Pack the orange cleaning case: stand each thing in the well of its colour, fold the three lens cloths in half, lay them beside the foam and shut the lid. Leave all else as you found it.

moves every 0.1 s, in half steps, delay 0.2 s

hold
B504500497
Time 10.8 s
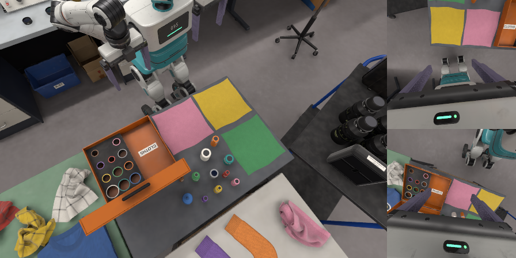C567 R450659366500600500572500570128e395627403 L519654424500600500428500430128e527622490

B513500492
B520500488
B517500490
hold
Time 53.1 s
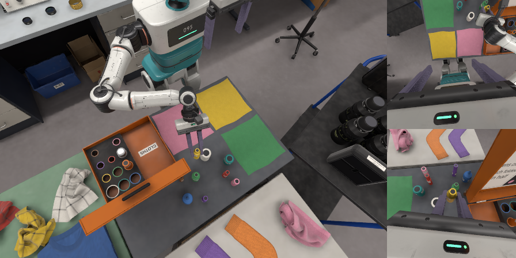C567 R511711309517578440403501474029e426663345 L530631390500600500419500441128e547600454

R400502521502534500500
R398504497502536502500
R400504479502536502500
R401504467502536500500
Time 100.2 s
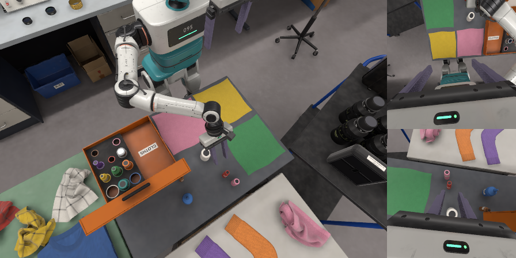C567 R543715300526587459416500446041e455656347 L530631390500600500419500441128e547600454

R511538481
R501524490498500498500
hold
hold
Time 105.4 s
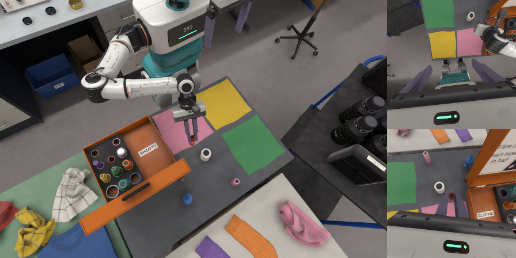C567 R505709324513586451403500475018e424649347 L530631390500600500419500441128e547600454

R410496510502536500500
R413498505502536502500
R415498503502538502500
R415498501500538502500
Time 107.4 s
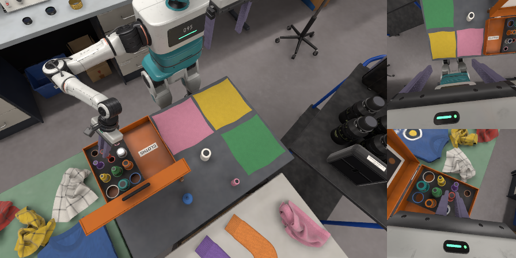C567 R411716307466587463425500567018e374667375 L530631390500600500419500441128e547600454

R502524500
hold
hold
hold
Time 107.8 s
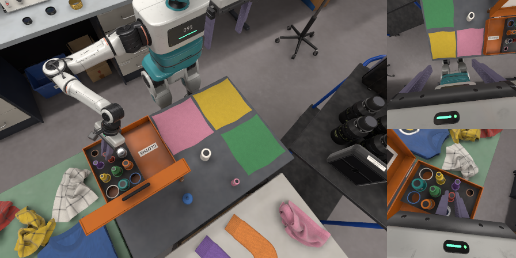C567 R411724306467587463426500567018e373668376 L530631390500600500419500441128e547600454

hold
R500506502
R498512502
R498518502
R498522500
R500524500
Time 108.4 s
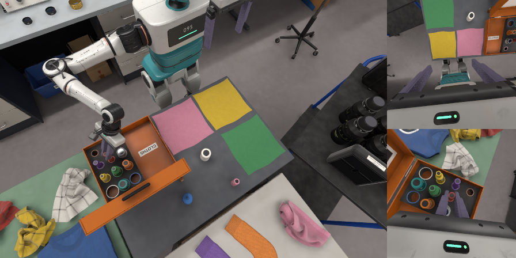C567 R411726307467587463425500567018e373668377 L530631390500600500419500441128e547600454

R500524500
R500522500
R500522500
R500514500
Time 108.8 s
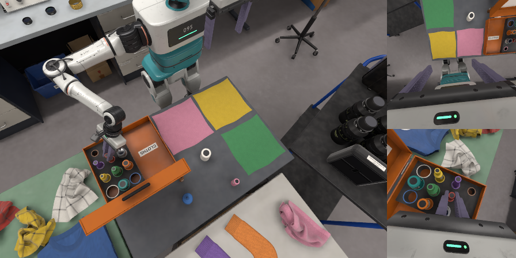C567 R411731307467587463426500567018e373668377 L530631390500600500419500441128e547600454

hold
hold
R500500500500500500510
R500500500500500500508
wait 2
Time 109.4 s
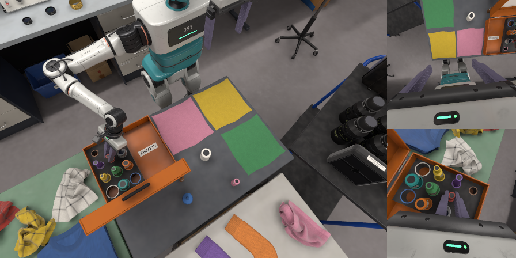C567 R411734307467587463425500567018e373668376 L530631390500600500419500441128e547600454

hold
hold
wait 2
R500480500
R500458500
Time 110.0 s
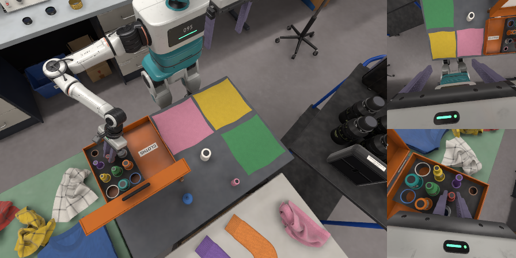C567 R411734307467587463425500567026e373668376 L530631390500600500419500441128e547600454

R500440500
R504432501500500500503
R519428507502496500500
R539432513502490500510
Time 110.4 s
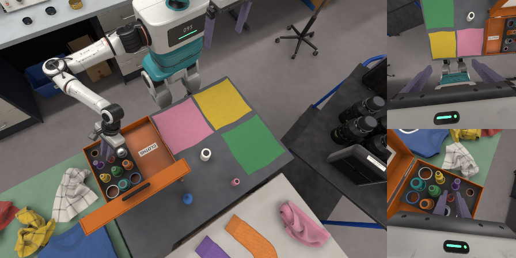C567 R411724307467587462425500567026e373668377 L530631390500600500419500441128e547600454

R564454520502484500500
R583480527504480499516
R593492530504478499500
R593494530504478499507e537474464
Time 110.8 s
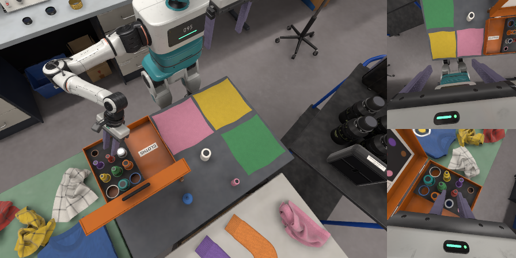C567 R422711310471587461420500559043e376666373 L530631390500600500419500441128e547600454

R593494530504478499500e539468465
R593492530503478496507
R593494530504476497500
R595496531504476499505
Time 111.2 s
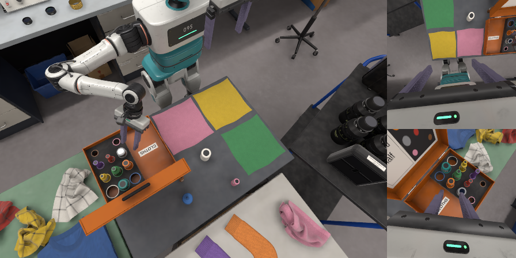C567 R442710317478589459411499545057e384660365 L530631390500600500419500441128e547599455

R595498527504476499500
R596500523504476497504
R597502515504476497500e566474470
R598506509504476499500e568474473
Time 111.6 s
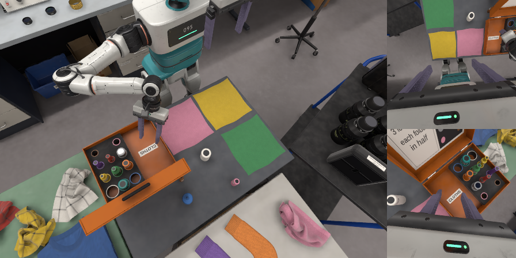C567 R463709323487590458404499528066e395655357 L530631390500600500419500441128e547600454

R598508503504476499500
R597514497506478499500
R596516490504478499500
R595518486504476499500
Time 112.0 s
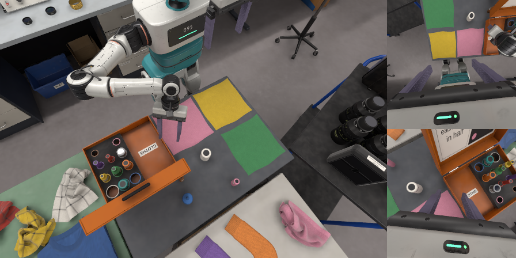C567 R487711324495592461400499509066e415649349 L530631390500600500419500441128e547600454

R595518486504476499500
R595518484504476499500
R593518484502478498500
R589520485502478498500e567506499
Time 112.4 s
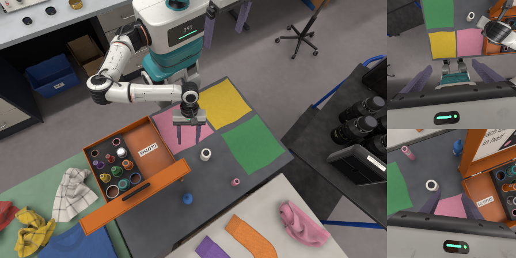C567 R506715322501593464400499493066e428650346 L530631390500600500419500441128e547600454

R571530485502482498500e552510501
R548540486502488498500
R524544487
R509538491
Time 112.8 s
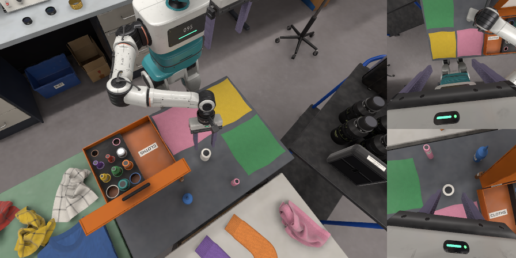C567 R523721319506594467402499479066e443652346 L530631390500600500419500441128e547600454

R501522496
R500506498
hold
hold
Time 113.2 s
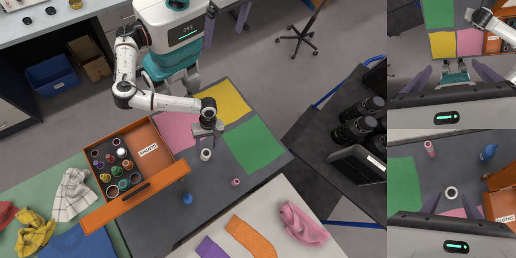C567 R525727317507594467403500478066e446656346 L530631390500600500419500441128e547600454

hold
R500516498
R501534494
R501544492
R503544492
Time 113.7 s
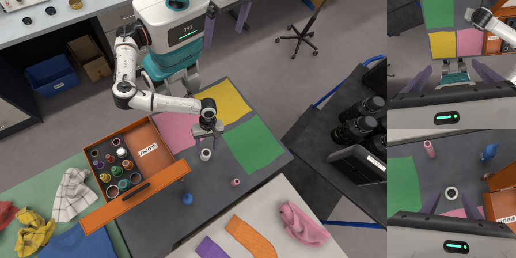C567 R525729317508594467403500478066e446656345 L530631390500600500419500441128e547600454

R501538494
R501528494
R501514496
hold
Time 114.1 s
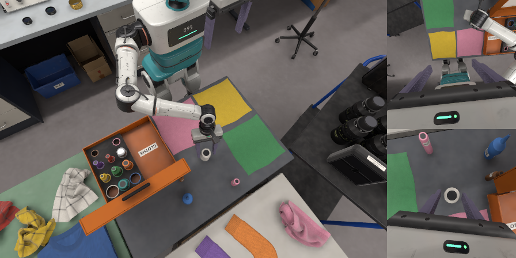C567 R526738315507594467403500478066e447661345 L530631390500600500419500441128e547600454

hold
R500500500500500500496
R500500500
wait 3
R500500500500500500496
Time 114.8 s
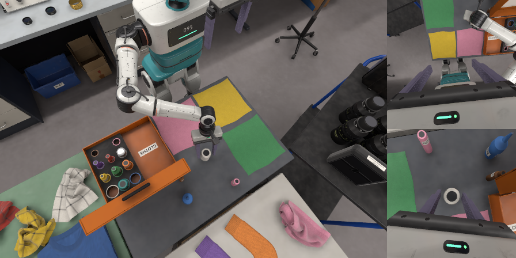C567 R526739315507594467403500478063e447662345 L530631390500600500419500441128e547600454

hold
R500500500500500500496
hold
R500500500500500500496
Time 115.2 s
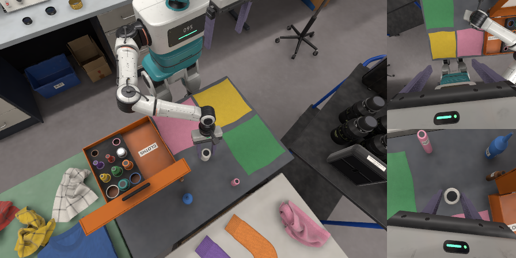C567 R526739315507594467403500478054e447662345 L530631390500600500419500441128e547600454

hold
R500500500500500500496
hold
R500500500500500500496
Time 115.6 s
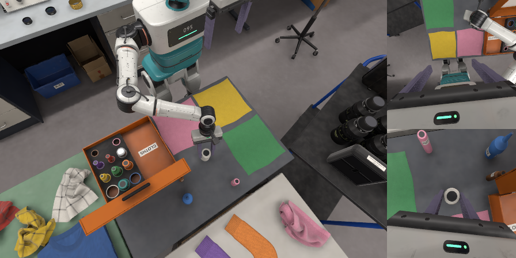C567 R526739315507594467403500478048e447662345 L530631390500600500419500441128e547600454

hold
R500500500500500500496
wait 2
R500480500
R500456500
R500436500
R498428502
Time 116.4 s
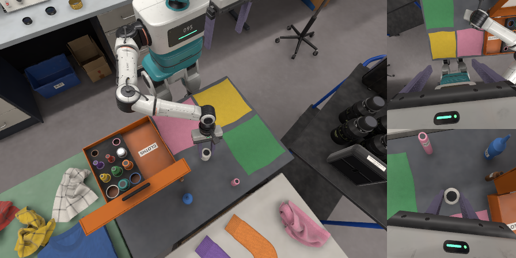C567 R526736315508594467403500478047e447661345 L530631390500600500419500441128e547600454

R485422508500502500500
R466422514500506500500e467456504
R440444524500514500500
R419468532500518500500
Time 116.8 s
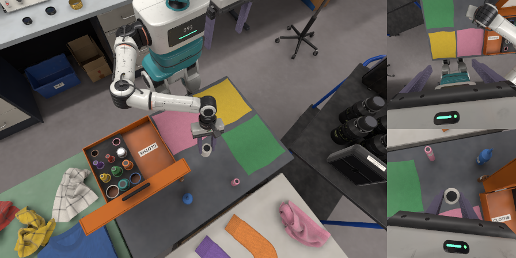C567 R523720316508594466402500479047e445654346 L530631390500600500419500441128e547600454

R409482533502520502500
R405484530502522502500
R402486522502524500500
R400486509502526500500
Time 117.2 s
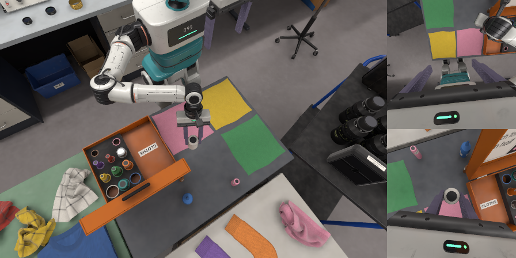C567 R506713323503594466400500492047e431649346 L530631390500600500419500441128e547600454

R400488493502528502500
R402488479500530502500
R408490466500532502500e439506520
R411490456500532502500e449506520
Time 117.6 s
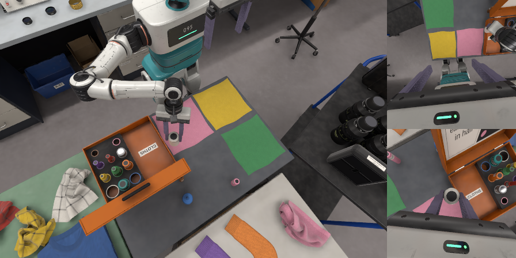C567 R484710323496594466401500512047e414650349 L530631390500600500419500441128e547600454

R412492450502530502500e451510520
R412492448500530500500
R414492448500530500506
R416492447500530502500
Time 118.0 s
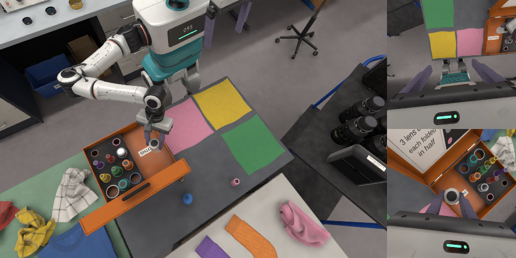C567 R464708314489594468406500534047e401652354 L530631390500600500419500441128e547600454

R421492443498528502500
R423496440498526502500
R426498434498522502500
R428500430500520500500
